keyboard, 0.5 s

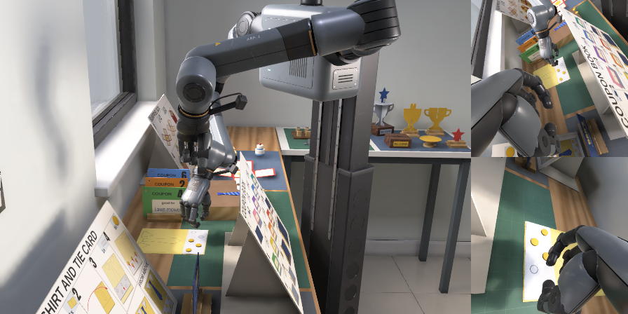R -100 679 1373, 6 100 6, -52 8 -85, 10, tips 17 27 107, 26 65 109, 6 44 75, -13 40 66. L -69 384 1015, 5 98 -20, 22 -21 -95, 10, tips 17 -28 107, 26 -65 109, 6 -44 74, -13 -40 67. Base. Camera 717, 0 32 95, 100 -1 0

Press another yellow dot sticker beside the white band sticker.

R> d78 r20 w78 q7 j1
